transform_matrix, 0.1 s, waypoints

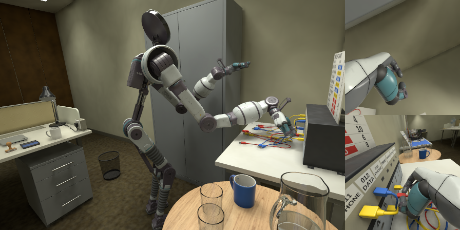R 666 -671 845, 26 -61 -75, -92 -39 -1, 1, tips 25 42 133, 27 72 135, 9 56 78. L 753 -245 1279, 49 -85 18, -87 -50 0, 7, tips 24 -39 133, 26 -78 135, 9 -54 93. Base. Camera -328 -1248 1251, 37 90 -24, 92 -40 -7
right matrix: 0.285 -0.921 0.264 0.666 -0.692 -0.389 -0.608 -0.671 0.663 -0.010 -0.748 0.845; gripper: 0.001; thumb: 0.025 0.042 0.133; index: 0.027 0.072 0.135; middle: 0.009 0.056 0.078
left matrix: -0.091 -0.867 0.490 0.753 0.153 -0.498 -0.854 -0.245 0.984 -0.003 0.178 1.279; gripper: 0.007; thumb: 0.024 -0.039 0.133; index: 0.026 -0.078 0.135; middle: 0.009 -0.054 0.093
base: 0.000 0.000 0.000

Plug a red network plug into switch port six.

right matrix: 0.282 -0.931 0.230 0.671 -0.720 -0.364 -0.591 -0.680 0.635 0.001 -0.773 0.838; thumb: 0.027 0.061 0.123; index: 0.031 0.053 0.124
left matrix: -0.091 -0.867 0.490 0.754 0.152 -0.498 -0.854 -0.246 0.984 -0.003 0.177 1.279; gripper: 0.006; thumb: 0.024 -0.040 0.133; middle: 0.009 -0.054 0.092
